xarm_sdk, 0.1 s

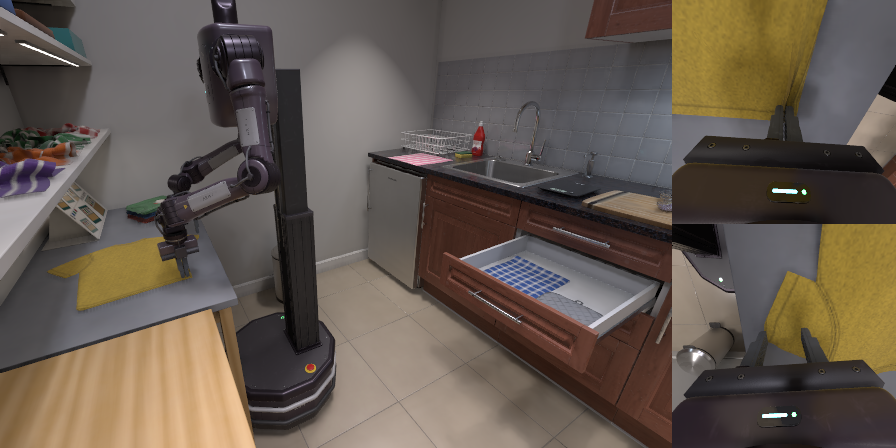R 268 -226 811, 0 0 -100, 99 14 0, 48. L 311 93 794, 0 0 -100, -99 -14 0, 2. Base. Camera 273 1154 1356, -41 -82 -39, -89 45 -2
right.set_servo_cartesian([267.9, -226.0, 810.9, 179.9, 0.0, 98.0])
right.set_gripper_position(372)
left.set_servo_cartesian([310.7, 93.2, 794.5, 179.9, 0.0, -82.2])
left.set_gripper_position(17)
base.move(0.0, 0.0, 0.0)

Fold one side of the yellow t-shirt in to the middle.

right.set_servo_cartesian([263.7, -226.8, 808.8, 179.9, 0.1, 98.1])
left.set_servo_cartesian([311.7, 94.6, 792.0, 180.0, 0.1, -82.1])
left.set_gripper_position(4)
